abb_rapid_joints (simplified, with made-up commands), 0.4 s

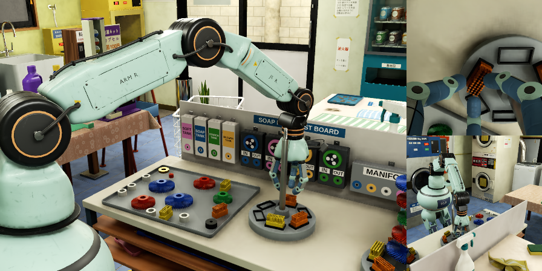R joints 22 59 60 3 55 148, 585 -251 832, -1 0 -100, -99 -14 1, 26, tips 0 -20 147, 19 10 147, -19 10 147. Torso joints 290. Base. Camera -434 -653 1359, 78 53 -33, 56 -83 -2
MoveAbsJ [22.4,59.4,60.3,3.2,54.6,147.9], v10, fine, tool0;
g_MoveTo 25.5;
Set_thumb [0.0,-19.7,147.0];
Set_index [18.7,10.3,147.5];
Set_middle [-18.6,10.2,147.2];
Set_torso [289.9];
Set_base [0.0,0.0,0.0];

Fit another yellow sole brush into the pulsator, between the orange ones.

MoveAbsJ [19.1,54.3,68.6,3.2,51.1,149.5], v150, fine, tool0;
g_MoveTo 42.6;
Set_thumb [0.0,-29.8,147.0];
Set_index [25.5,15.0,146.8];
Set_middle [-25.7,14.8,146.8];
Set_base [-0.1,-0.1,0.0];
